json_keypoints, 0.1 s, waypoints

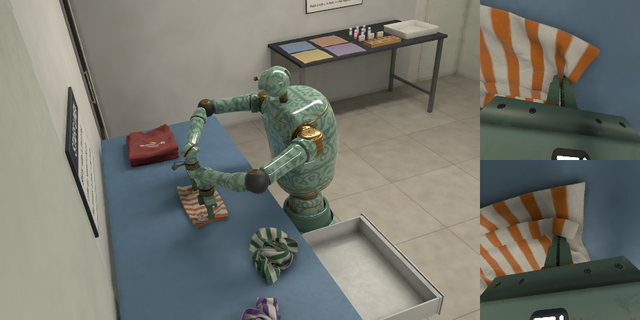R 554 -109 815, 4 -1 -100, 0 -100 1, 2. L 536 134 815, 0 1 -100, -3 100 1, 5. Base. Camera 782 1626 1986, -23 -83 -51, -94 32 -9
{"right": {"points": [548.8, -107.8, 935.0, 553.7, -97.8, 815.0, 553.7, -120.1, 815.2]}, "left": {"points": [535.6, 132.9, 935.4, 535.5, 146.1, 815.5, 536.3, 121.2, 815.3]}, "base": [0.0, 0.0, 0.000]}

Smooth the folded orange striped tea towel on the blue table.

{"right": {"points": [549.4, -107.7, 932.5, 553.6, -96.1, 812.4, 553.6, -121.3, 812.7]}, "left": {"points": [536.8, 133.4, 932.8, 535.6, 147.2, 812.8, 536.4, 120.1, 812.8]}, "base": [0.1, -0.7, 0.000]}
